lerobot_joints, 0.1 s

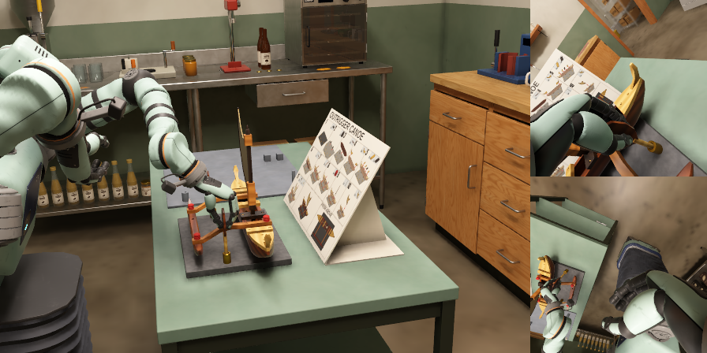R joints 99 130 -57 96 -66 132 -92, 339 -386 381, 34 93 -15, -28 -5 -96, 20, tips 13 23 105, 20 56 106, 5 56 105. L joints 131 29 -99 95 95 -78 113, 548 -83 115, 6 5 -100, -98 18 -5, 2, tips 13 -31 105, 20 -48 105, 6 -45 106. Torso joints 134. Base. Camera 429 -1277 626, 17 93 -32, 98 -19 -5
{"right_j1.pos": 99.5, "right_j2.pos": 130.1, "right_j3.pos": -56.6, "right_j4.pos": 96.5, "right_j5.pos": -66.5, "right_j6.pos": 132.1, "right_j7.pos": -92.5, "right_grip.pos": 25, "right_thumb_x.pos": 12.8, "right_thumb_y.pos": 23.0, "right_thumb_z.pos": 104.6, "right_index_x.pos": 19.8, "right_index_y.pos": 55.5, "right_index_z.pos": 105.5, "right_middle_x.pos": 5.4, "right_middle_y.pos": 55.6, "right_middle_z.pos": 105.4, "left_j1.pos": 130.6, "left_j2.pos": 29.2, "left_j3.pos": -98.8, "left_j4.pos": 95.3, "left_j5.pos": 94.5, "left_j6.pos": -78.1, "left_j7.pos": 112.8, "left_grip.pos": 3, "left_thumb_x.pos": 12.7, "left_thumb_y.pos": -31.4, "left_thumb_z.pos": 104.6, "left_index_x.pos": 20.4, "left_index_y.pos": -48.0, "left_index_z.pos": 104.9, "left_middle_x.pos": 6.3, "left_middle_y.pos": -45.1, "left_middle_z.pos": 106.0, "t1.pos": 134.0, "forward.pos": 0.0, "left.pos": 0.0, "turn_left.pos": 0.0}

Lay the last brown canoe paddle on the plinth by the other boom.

{"right_j1.pos": 99.5, "right_j2.pos": 130.1, "right_j3.pos": -56.5, "right_j4.pos": 96.5, "right_j5.pos": -66.5, "right_j6.pos": 132.2, "right_j7.pos": -92.5, "right_grip.pos": 25, "right_thumb_x.pos": 12.4, "right_thumb_y.pos": 23.6, "right_thumb_z.pos": 104.2, "right_index_x.pos": 19.8, "right_index_y.pos": 55.6, "right_index_z.pos": 105.5, "right_middle_x.pos": 5.7, "right_middle_y.pos": 55.5, "right_middle_z.pos": 106.0, "left_j1.pos": 130.5, "left_j2.pos": 29.2, "left_j3.pos": -98.9, "left_j4.pos": 95.3, "left_j5.pos": 94.4, "left_j6.pos": -78.1, "left_j7.pos": 112.9, "left_grip.pos": 6, "left_thumb_x.pos": 12.9, "left_thumb_y.pos": -31.4, "left_thumb_z.pos": 104.4, "left_index_x.pos": 20.4, "left_index_y.pos": -50.5, "left_index_z.pos": 104.8, "left_middle_x.pos": 6.3, "left_middle_y.pos": -47.6, "left_middle_z.pos": 106.0, "t1.pos": 133.9, "forward.pos": -0.1, "left.pos": 0.1, "turn_left.pos": 0.0}
